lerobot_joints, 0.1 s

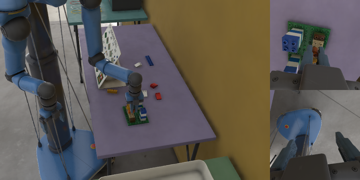R joints 6 -32 143 0 -111 -6, 230 -231 928, 0 0 -100, 0 -100 0, 94. L joints -6 -3 105 0 -102 -31, 417 178 845, 0 0 -100, -61 -79 0, 14. Torso joints 736. Base. Camera 1092 -748 1969, -45 62 -65, 79 62 4
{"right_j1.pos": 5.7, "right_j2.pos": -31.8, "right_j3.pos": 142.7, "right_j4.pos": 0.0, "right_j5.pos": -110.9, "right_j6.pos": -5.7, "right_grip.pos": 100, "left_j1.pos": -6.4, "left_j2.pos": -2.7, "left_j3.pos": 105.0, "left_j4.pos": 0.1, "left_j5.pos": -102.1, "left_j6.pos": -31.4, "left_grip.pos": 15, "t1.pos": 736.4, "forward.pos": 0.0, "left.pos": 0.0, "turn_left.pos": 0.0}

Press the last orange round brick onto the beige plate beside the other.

{"right_j1.pos": 5.7, "right_j2.pos": -31.8, "right_j3.pos": 142.7, "right_j4.pos": 0.0, "right_j5.pos": -111.0, "right_j6.pos": -5.7, "right_grip.pos": 100, "left_j1.pos": -6.5, "left_j2.pos": -2.7, "left_j3.pos": 104.7, "left_j4.pos": 0.1, "left_j5.pos": -101.9, "left_j6.pos": -31.3, "left_grip.pos": 0, "t1.pos": 736.4, "forward.pos": 0.0, "left.pos": 0.1, "turn_left.pos": 0.0}
